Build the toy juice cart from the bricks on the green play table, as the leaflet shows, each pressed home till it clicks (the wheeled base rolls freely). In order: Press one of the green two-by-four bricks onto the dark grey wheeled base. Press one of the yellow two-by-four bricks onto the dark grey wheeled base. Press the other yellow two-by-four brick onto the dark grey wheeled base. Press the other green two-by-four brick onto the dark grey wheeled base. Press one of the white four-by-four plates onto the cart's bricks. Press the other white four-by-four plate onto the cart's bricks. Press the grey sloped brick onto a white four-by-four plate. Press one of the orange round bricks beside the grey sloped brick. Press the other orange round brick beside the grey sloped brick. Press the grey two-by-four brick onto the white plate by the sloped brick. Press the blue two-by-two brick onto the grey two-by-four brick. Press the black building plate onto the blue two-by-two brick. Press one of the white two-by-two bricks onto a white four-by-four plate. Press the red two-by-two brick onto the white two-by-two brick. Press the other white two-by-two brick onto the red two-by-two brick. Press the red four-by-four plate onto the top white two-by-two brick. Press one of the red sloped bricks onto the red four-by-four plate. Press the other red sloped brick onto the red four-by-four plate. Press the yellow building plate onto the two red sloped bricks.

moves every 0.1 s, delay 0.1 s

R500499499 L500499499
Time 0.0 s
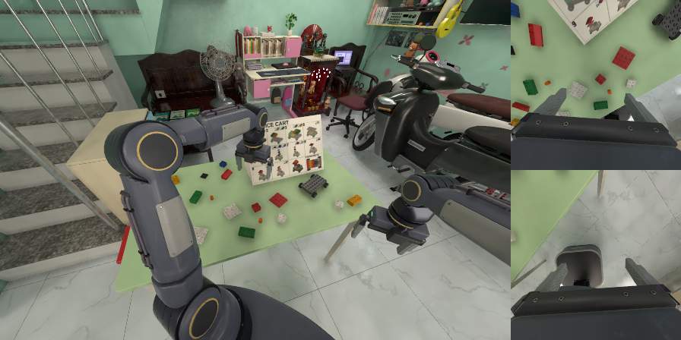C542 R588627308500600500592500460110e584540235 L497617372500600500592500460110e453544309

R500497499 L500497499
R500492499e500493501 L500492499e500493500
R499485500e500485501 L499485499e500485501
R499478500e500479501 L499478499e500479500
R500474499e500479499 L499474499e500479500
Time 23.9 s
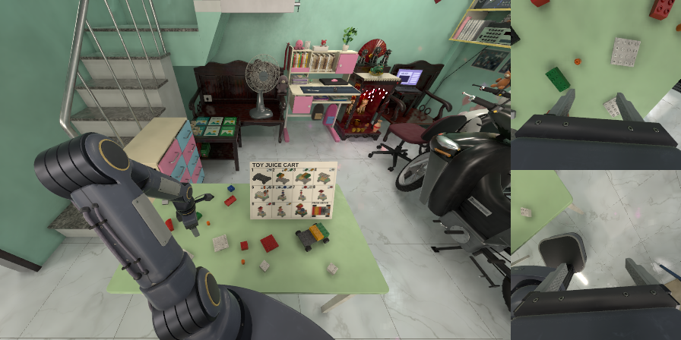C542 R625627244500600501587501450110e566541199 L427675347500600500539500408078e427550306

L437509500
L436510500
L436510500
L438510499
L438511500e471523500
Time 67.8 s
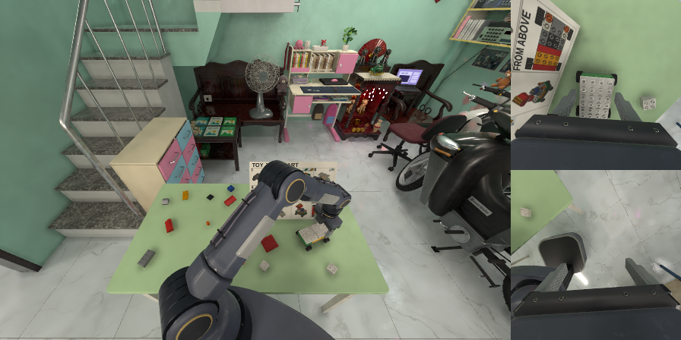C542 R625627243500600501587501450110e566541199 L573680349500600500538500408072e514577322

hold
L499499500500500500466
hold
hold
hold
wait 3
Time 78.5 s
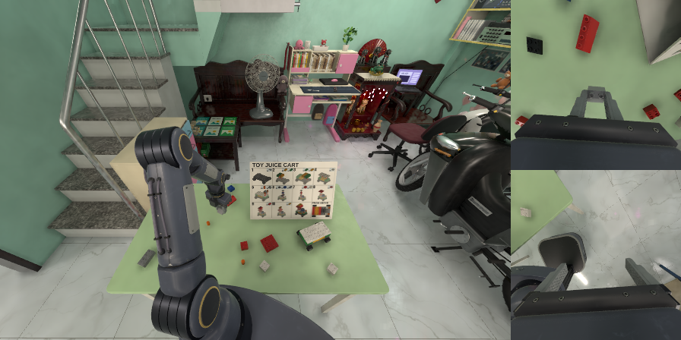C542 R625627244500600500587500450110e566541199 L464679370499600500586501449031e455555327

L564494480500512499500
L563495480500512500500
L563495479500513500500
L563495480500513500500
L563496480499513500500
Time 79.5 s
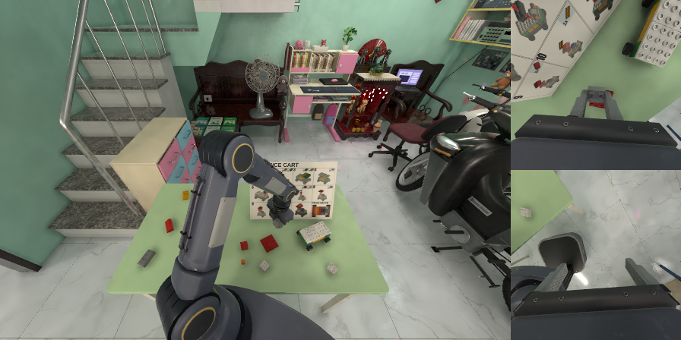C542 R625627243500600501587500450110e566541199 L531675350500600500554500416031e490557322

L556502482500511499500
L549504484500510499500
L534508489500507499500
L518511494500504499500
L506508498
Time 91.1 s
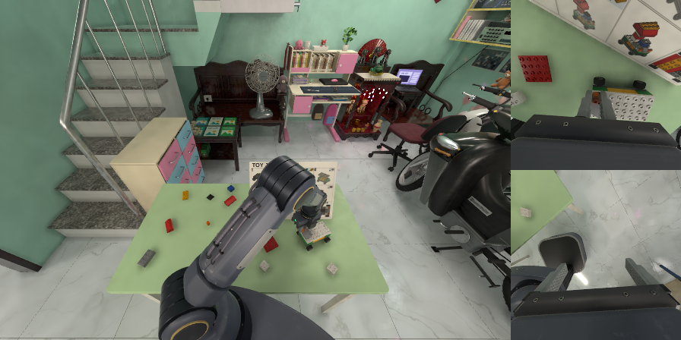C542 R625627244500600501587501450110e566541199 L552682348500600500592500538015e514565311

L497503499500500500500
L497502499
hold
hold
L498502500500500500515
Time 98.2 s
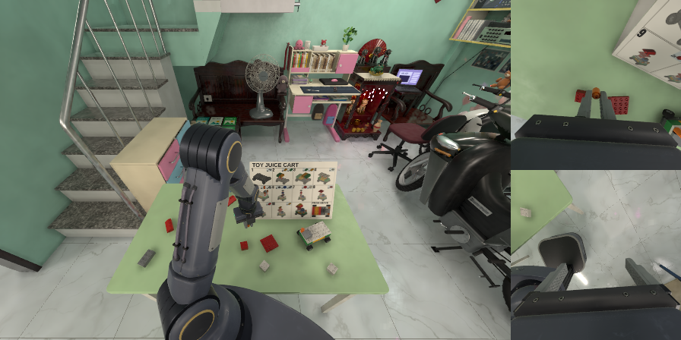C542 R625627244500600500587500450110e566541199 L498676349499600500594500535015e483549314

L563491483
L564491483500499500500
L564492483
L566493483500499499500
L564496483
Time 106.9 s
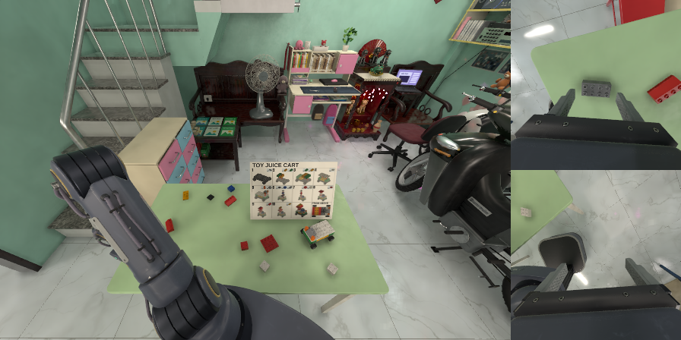C542 R625627244500600501587500450110e567541199 L382687322500600500531500595077e418560313

hold
hold
L500512500
L500523500
L500523500
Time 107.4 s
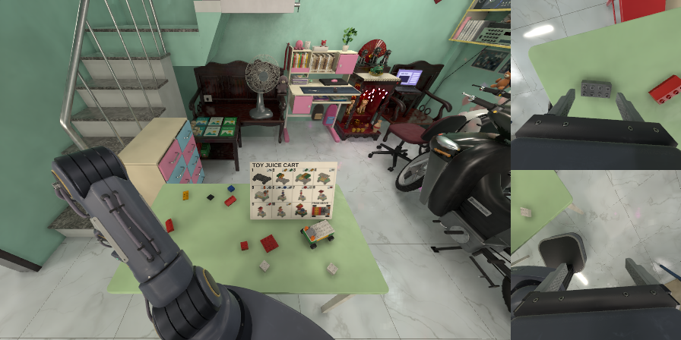C542 R625627244500600501587501451110e567541199 L383692322500600500531500595077e416563315

L500516500
L501508500
hold
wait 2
L500499499500500500474
hold
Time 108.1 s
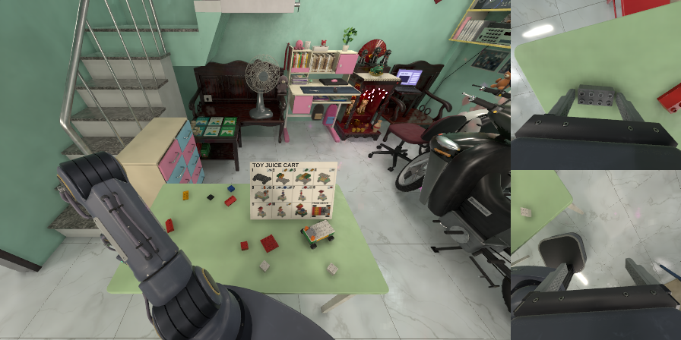C542 R625627244500600501587500450110e567541199 L383696322500600500531500595077e414566316

hold
hold
hold
hold
L500494500
L500484500
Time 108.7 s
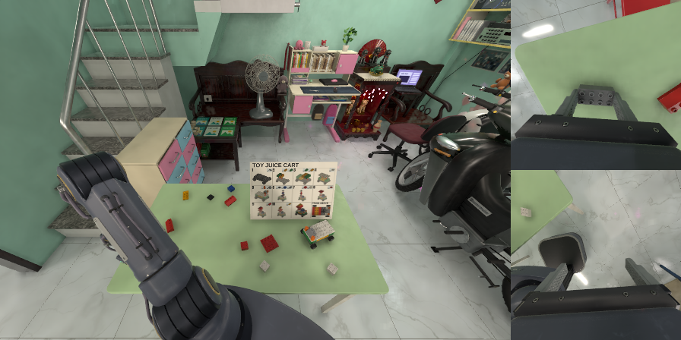C542 R625627244500600501587500450110e567541199 L383694322500600500531500595063e414565316

L513479502500505500500
L536481504500514500500
L554485506500520500500
L561488507499523500500
L563489507499524500500
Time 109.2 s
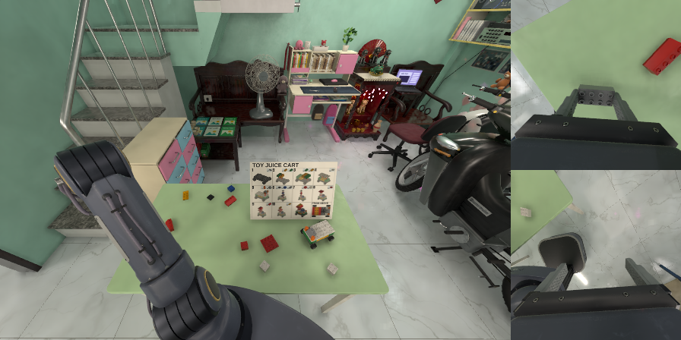C542 R625627244500600501587500450110e567541199 L405686325500600500557500582063e426555312

L563490507500525500500
L564490507500525500500
L563491508500524499500
L565491508500524499500
L564492508500524500500
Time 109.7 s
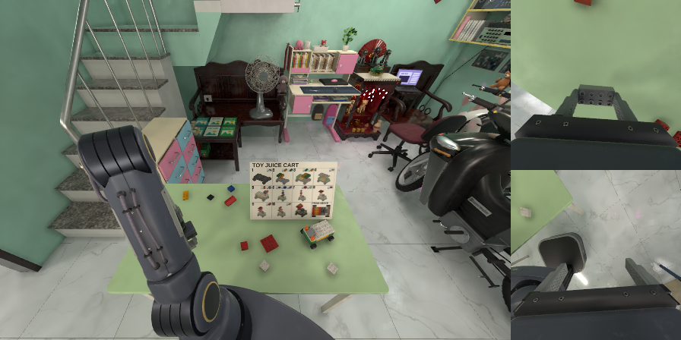C542 R625627244500600500587500450110e566541199 L434682329500600500584500554063e443547312

L565491508500525500500
L563491508500525499500
L563492508500525499500
L563492508500524499500
L563492508500524499500
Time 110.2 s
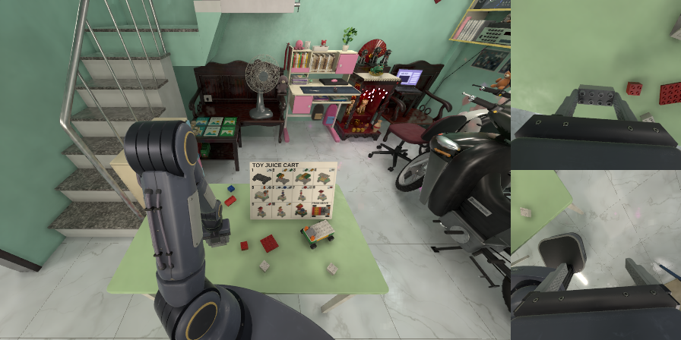C542 R625627244500600500587500450110e566541199 L471677334499600500600501507063e464544311

L564492507500525499500
L563493507500524499500
L563493508500524499500
L563494508500524499500
L562494508500524499500
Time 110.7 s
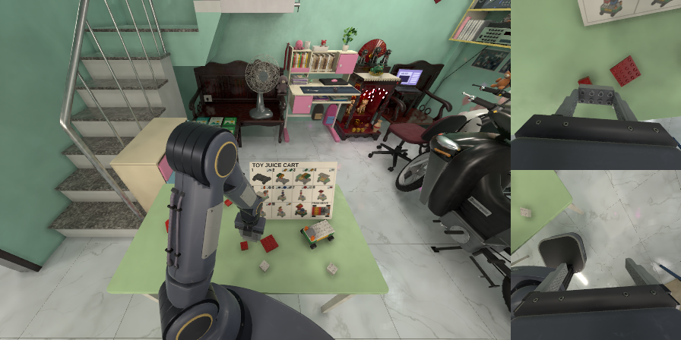C542 R625627244500600501587500450110e566541199 L501674338499600500595500468063e480545309

L563494508500525499500
L563494507500525500500e530512502
L563495507500524500500e531514503
L564496508500525499500e530517505
L564497508500525499500e529520508
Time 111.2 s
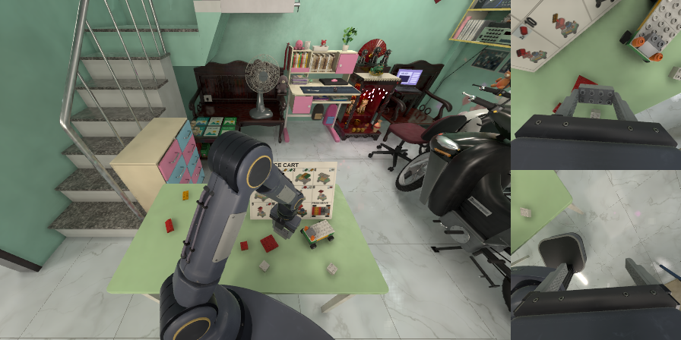C542 R625627244500600501587501450110e566541199 L537671342499600500568500427063e495552311

L562498508500524499500
L558500507500522499500
L550503506500520499500
L539506504500515499500
L521509503501508499500
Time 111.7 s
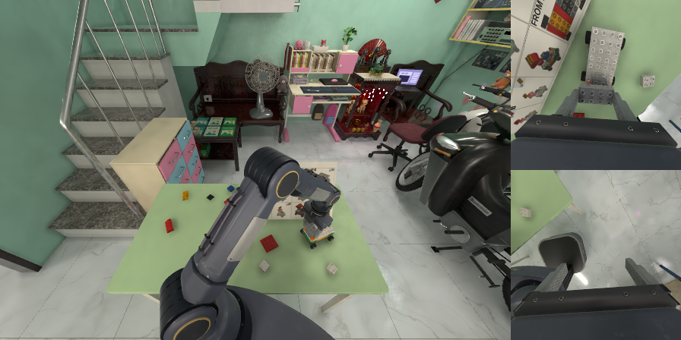C542 R625627243500600501587501450110e566541199 L563673345499600499539500408063e509565316

L508509501501504499500
hold
hold
hold
hold
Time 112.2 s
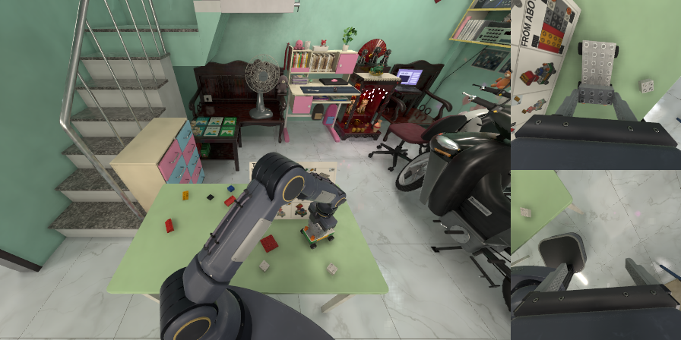C542 R625627243500600501587501451110e566541199 L565675346500600500537500407063e511567316

L500500500
L507501503
L513502506
L510507505
L502512501
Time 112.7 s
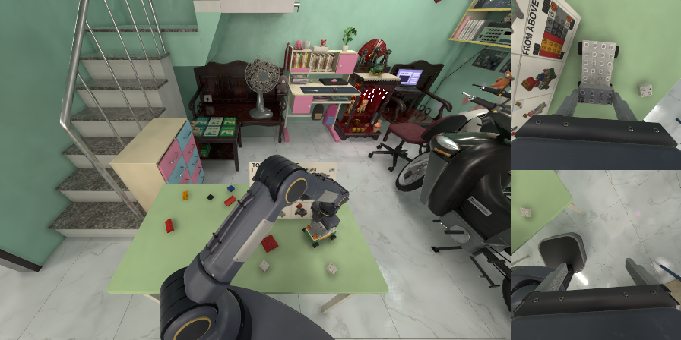C542 R625627244500600501587501450110e566541200 L569675348500600500537500407063e513570317

L495515499
L494516498
L496516499
L497514500
L497514499
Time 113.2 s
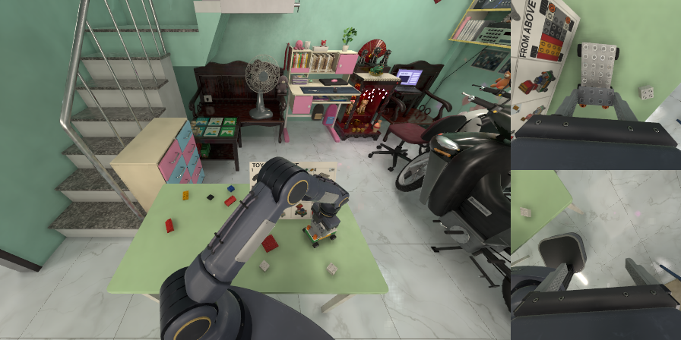C542 R625627244500600501587501451110e566541200 L569677348500600500537500407063e514571318

L495516499
L495522499
L495528499
L494529498
L493528498
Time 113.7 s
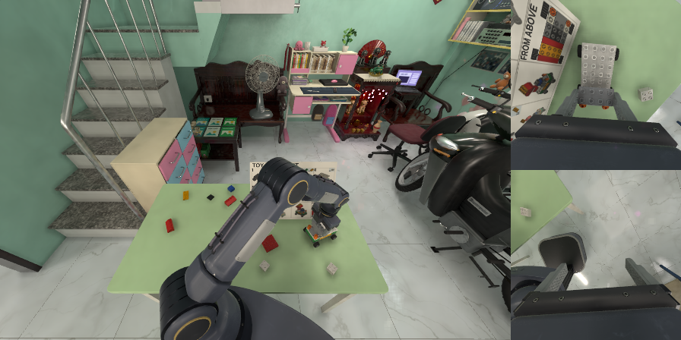C542 R625627244500600501587501450110e567541200 L569679348501600501537500407064e515572319

L496515500
R499499500 L500498501500500500500
R499500500
hold
hold
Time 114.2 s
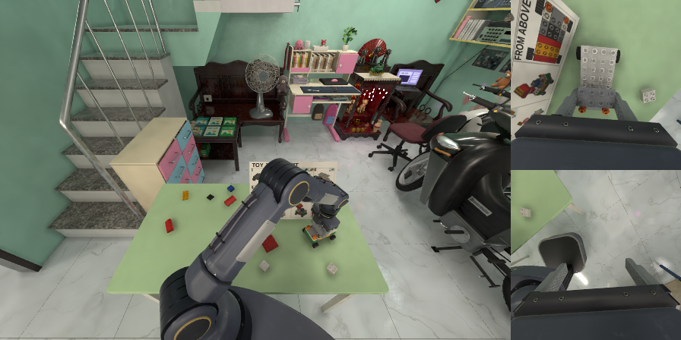C542 R625627243500600501587501451110e566541199 L569680347500600500537500407063e515572318

hold
L495500499
L494500498500499500500
L495499499
L497498499
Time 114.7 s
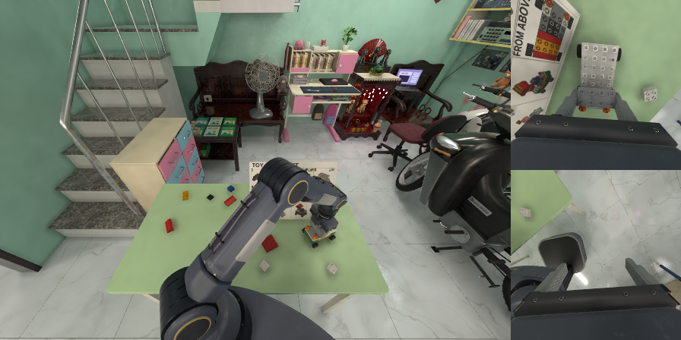C542 R625627243500600501587501450110e566541199 L568680347500600500538500407063e514571318

hold
L499498500
L499497500
L499496499
L499497499
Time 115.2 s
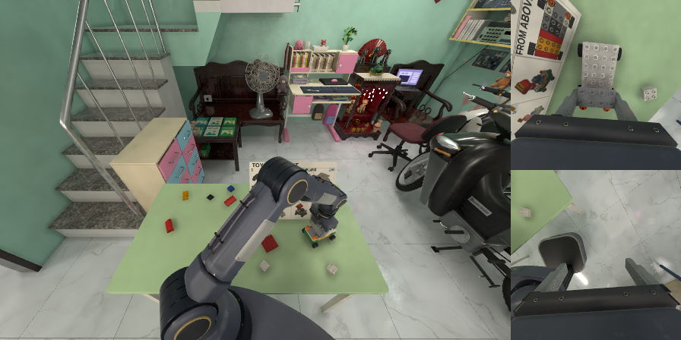C542 R625627243500600501587501450110e566541199 L567679347500600500538500407063e514571318

hold
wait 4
L498499499
L497500499
hold
hold
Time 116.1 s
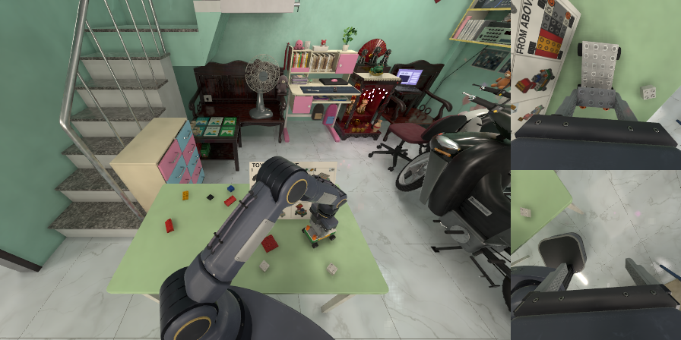C542 R625627243500600501587501450110e566541199 L567679347500600500538500407063e513570318

hold
L498490499500500499500
L494482498501500498500
L480479492501500498500
L464485485501500498500
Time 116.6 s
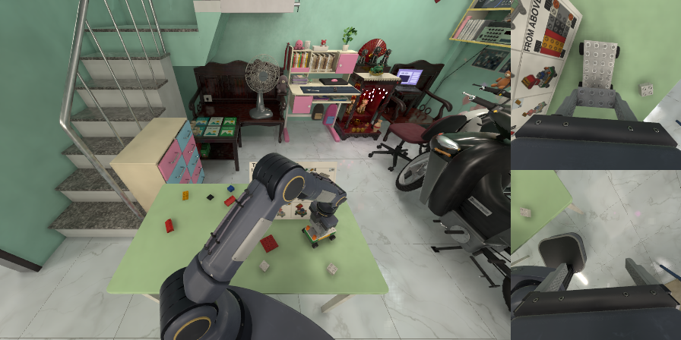C542 R625628243500600501587501450110e566541199 L564673346502600501538500407063e509565316

L456499482501500496500
L456516482502500496500
L466535486502500496500
L477546491502500496500
L487545495501500496500
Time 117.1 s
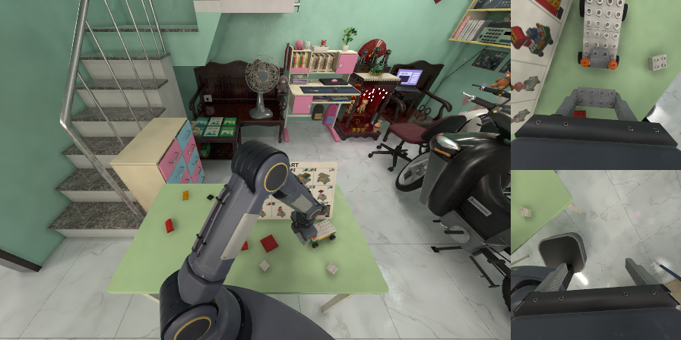C542 R625627243500600501587501450110e566541199 L546684338509599504538500407063e503560316

L494537498501500495500
L498525499502500495500
L499514499502500496500
L500507500
L499504500501500499500
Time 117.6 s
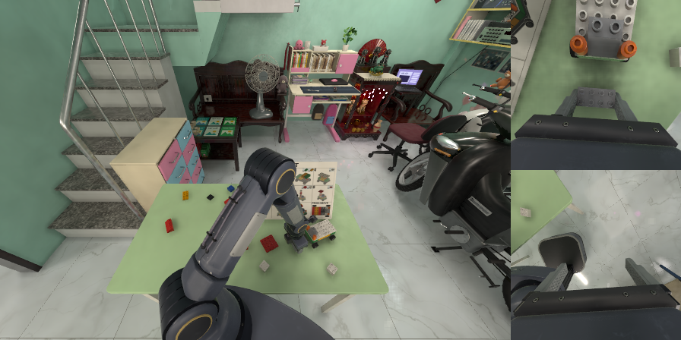C542 R625627243500600501587501450110e566541199 L544697338516599506538500407063e507567321

hold
hold
hold
L500500500500500499515
hold
hold
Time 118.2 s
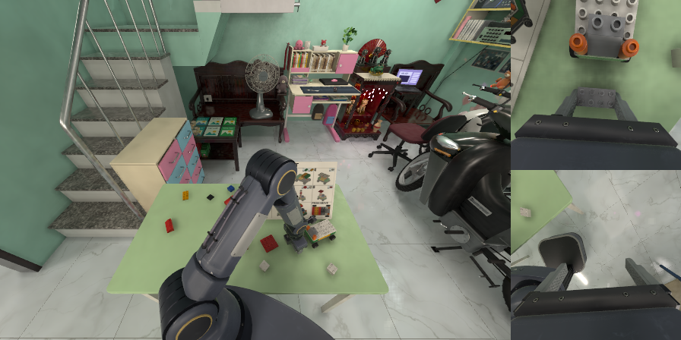C542 R625628243500600501587501450110e566541199 L545697338517598507538500407063e507567321

hold
hold
hold
L498498499499500503500
L496497499497500507500
